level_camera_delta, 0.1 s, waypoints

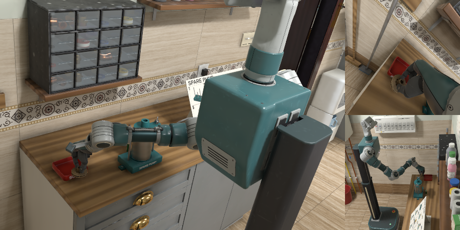R -210 804 1026, 0 100 2, -68 -2 73, 5, tips 15 33 124, 15 62 125, 7 44 63, -10 42 56, -22 41 51. Base. Camera 1721, 7 47 88, 99 -15 0

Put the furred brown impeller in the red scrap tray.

R459507548499499499495t500508498i501492498m500500500r500500499l500500500 B500500500
